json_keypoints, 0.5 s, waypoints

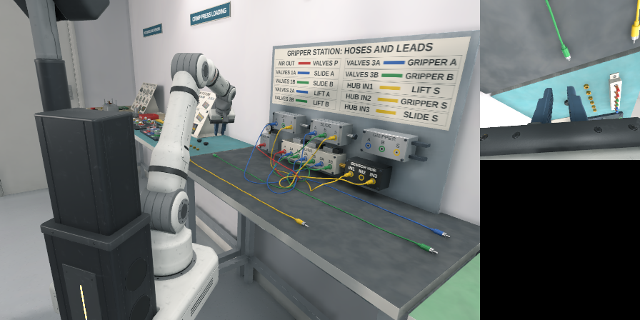R 711 128 123, 39 31 -87, -61 80 1, 21. Base. Camera -528 -422 408, 90 32 -30, 34 -94 2
{"arm": {"points": [663.3, 90.9, 227.2, 722.9, 111.5, 123.1, 698.2, 143.9, 123.3]}, "base": [0.0, 0.0, 0.000]}

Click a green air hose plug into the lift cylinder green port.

{"arm": {"points": [675.1, 98.1, 145.8, 726.0, 135.6, 41.8, 692.8, 159.3, 42.0]}}
